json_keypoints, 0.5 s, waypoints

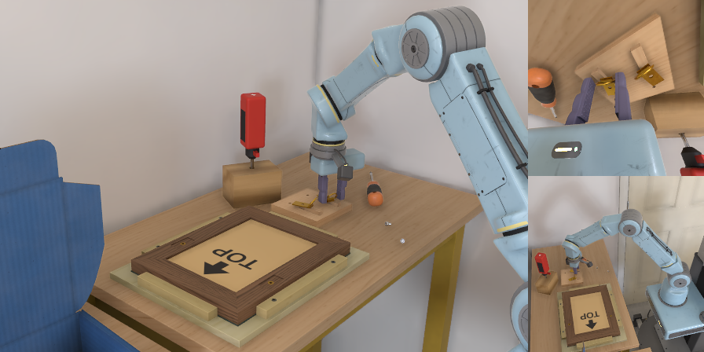R 578 -191 24, 1 0 -100, 37 93 0, 32. Camera -101 826 543, 59 -72 -37, -77 -64 2
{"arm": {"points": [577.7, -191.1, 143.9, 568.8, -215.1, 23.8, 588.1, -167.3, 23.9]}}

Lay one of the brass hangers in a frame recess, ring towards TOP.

{"arm": {"points": [578.0, -190.4, 144.0, 570.7, -210.7, 24.1, 586.1, -171.7, 23.9]}}
